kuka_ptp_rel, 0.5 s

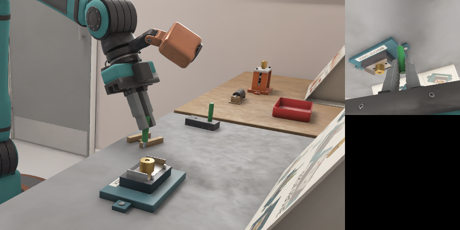R joints 10 2 101 4 48 -5, 778 -110 91, 48 -3 -87, 10 100 1, 12. Camera 1193 -693 307, -50 82 -26, 84 54 8

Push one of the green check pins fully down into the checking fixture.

PTP_REL {A1 4.54, A2 6.13, A3 -7.24, A4 -0.99, A5 -0.04, A6 1.80}
GRIP(0.0)
